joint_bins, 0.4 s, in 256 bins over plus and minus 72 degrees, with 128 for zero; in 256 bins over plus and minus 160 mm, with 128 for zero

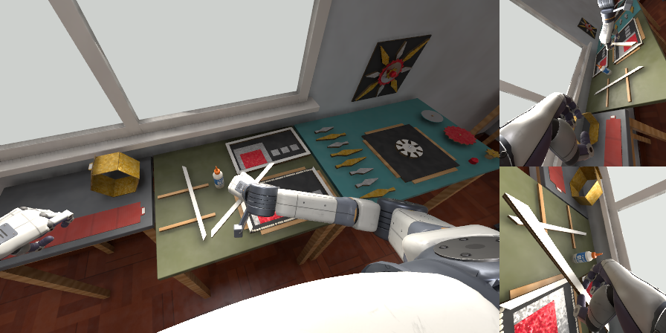R joints 27 37 -63 118 1 -74 23, 478 -123 110, 28 -36 -89, 79 61 0, 4, tips 18 32 106, 18 59 108, 7 43 68, -10 41 61, -22 40 56. L joints 35 99 -64 122 131 -11 -81, 438 356 243, 42 -1 -91, -51 82 -25, 15, tips 17 -26 106, 17 -68 107, 7 -43 74, -9 -40 66, -21 -39 59. Torso joints 801. Base. Camera 122 -23 726, 59 -19 -78, -30 -95 0

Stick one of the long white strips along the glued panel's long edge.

108 141 135 132 112 120 157 5 128 128 128 128 128 128 128 128 128 128 128 128 128 128 128 128 128 128 128 128 128 128 40 128 128 128 128 128 128 128 128 128 128 128 128 128 128 128 128 128 128 128
